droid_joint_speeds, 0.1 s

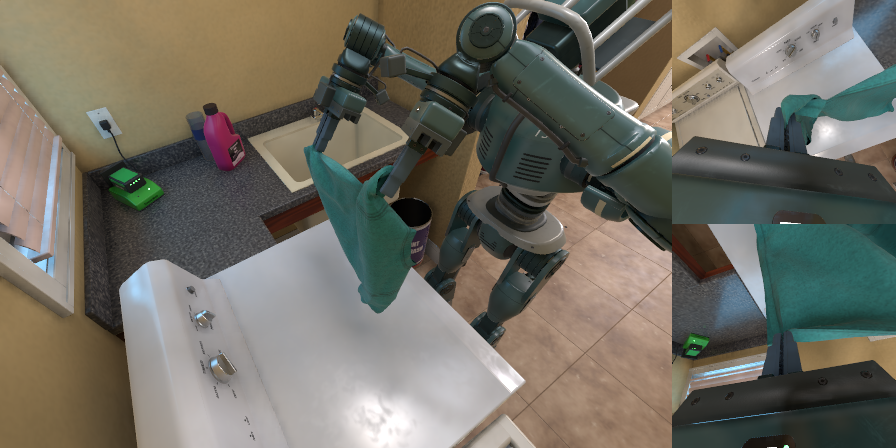R joints 123 37 -91 93 -90 90 -124, 536 -162 1341, 54 0 -84, 0 100 0, 2. L joints 117 22 -74 84 -102 100 19, 542 87 1397, 62 1 -79, -50 -77 -40, 3. Torso joints 504. Base. Camera 761 367 1686, -29 -64 -71, -87 48 -8

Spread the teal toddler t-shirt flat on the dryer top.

[0.02, -0.09, 0.02, -0.21, 0.01, 0.03, -0.12, 1.00, 0.04, -0.08, 0.00, -0.23, -0.01, -0.01, -0.14, 0.95, -0.001, 0.000, 0.000, 0.00]
